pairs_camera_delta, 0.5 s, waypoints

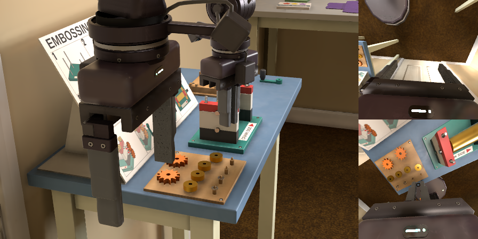R 91 -3 970, 2 92 39, 68 -29 67, 10. L -37 55 494, 3 92 39, -35 37 -86, 110. Base. Camera 484, -2 -92 -39

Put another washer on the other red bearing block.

R: position x=+14 y=-58 z=+71 rotation rx=+0.3 ry=+0.2 rz=-0.3 grip=-3 | L: position x=+0 y=-1 z=+1 rotation rx=-0.1 ry=+0.0 rz=+0.1 | base forward=+0 left=+0 turn_left=+0.0
